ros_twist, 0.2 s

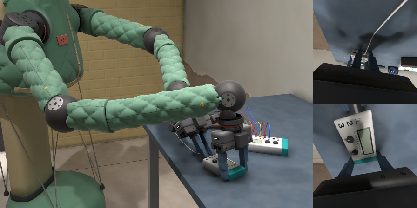R 983 -596 21, 14 -10 -99, 62 78 0, 64. L 897 -516 20, 54 -43 -72, 62 79 0, 18. Camera 1043 -1531 536, -27 90 -33, 96 29 -1

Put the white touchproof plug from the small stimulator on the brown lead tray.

right_twist: {linear: {x: 0.000, y: -0.001, z: 0.000}, angular: {x: 0.00, y: 0.00, z: 0.00}}
right_gripper: {position: 0.055}
left_twist: {linear: {x: 0.011, y: -0.003, z: -0.008}, angular: {x: 0.00, y: 0.00, z: 0.00}}
left_gripper: {position: 0.018}
